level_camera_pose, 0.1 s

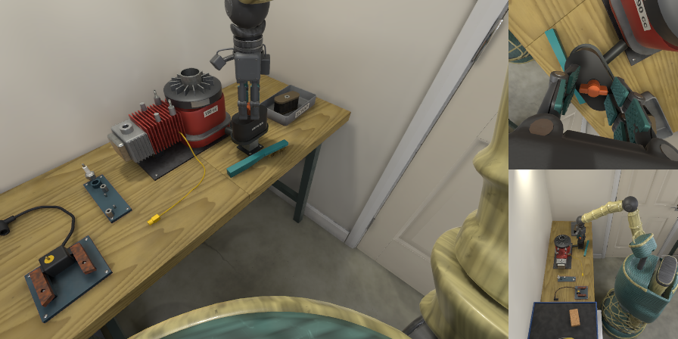R -12 358 571, 0 100 0, 3 0 100, 51. Base. Camera 501, 0 72 69, 100 0 0
R497589393500600500503500600051 B500500500

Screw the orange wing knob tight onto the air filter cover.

R497589393501600500457500590051
